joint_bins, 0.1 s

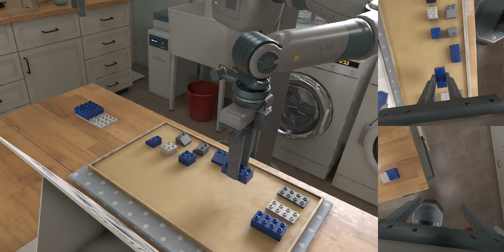R joints 99 30 -85 88 -82 99 -120, 654 -150 1114, 0 0 -100, 0 -100 0, 128. L joints 57 83 -61 90 86 -86 -59, 486 662 938, 1 0 -100, -90 -43 0, 31. Torso joints 736. Base. Camera 847 1099 1390, -40 -75 -53, -89 45 4

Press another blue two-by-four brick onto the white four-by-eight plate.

128 128 128 128 128 128 128 255 133 122 125 134 126 125 139 35 128 128 128 128
